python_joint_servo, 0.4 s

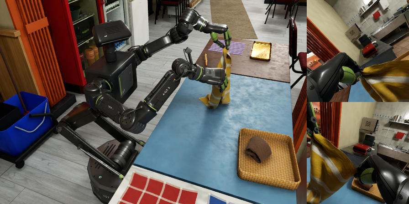R joints 91 30 -46 82 66 -72 42, 623 -95 1092, 27 51 -82, 92 11 37, 0, tips 14 45 124, 22 51 126, 4 48 126, -12 47 122, -27 49 109. L joints 118 19 -69 75 51 -88 53, 605 81 1192, 50 2 -86, -86 -5 -51, 0, tips 15 -40 123, 22 -53 126, 5 -45 124, -13 -47 122, -28 -49 109. Torso joints 231. Base. Camera 712 -1062 1661, -32 75 -58, 93 37 -3
right.servo_j([1.585, 0.522, -0.803, 1.425, 1.151, -1.249, 0.741])
right.gripper.move(0.000)
right.move_thumb(0.014, 0.045, 0.124)
right.move_index(0.022, 0.051, 0.126)
right.move_middle(0.004, 0.048, 0.126)
right.move_ring(-0.012, 0.047, 0.122)
right.move_little(-0.027, 0.049, 0.109)
left.servo_j([2.062, 0.324, -1.210, 1.308, 0.892, -1.535, 0.917])
left.gripper.move(0.000)
left.move_thumb(0.015, -0.040, 0.123)
left.move_index(0.022, -0.053, 0.126)
left.move_middle(0.005, -0.045, 0.124)
left.move_ring(-0.013, -0.047, 0.122)
left.move_little(-0.028, -0.049, 0.109)
torso.move(0.231)
base.move(0.000, 0.000, 0.000)

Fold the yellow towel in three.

right.servo_j([1.819, 0.353, -0.897, 1.253, 0.900, -1.281, 0.757])
right.move_thumb(0.021, 0.084, 0.098)
right.move_index(0.018, 0.024, 0.112)
right.move_middle(0.005, 0.034, 0.118)
left.servo_j([2.070, 0.382, -1.181, 1.224, 0.835, -1.373, 0.795])
left.move_thumb(0.021, -0.078, 0.101)
left.move_index(0.018, -0.024, 0.111)
left.move_middle(0.005, -0.035, 0.118)
left.move_little(-0.028, -0.050, 0.109)
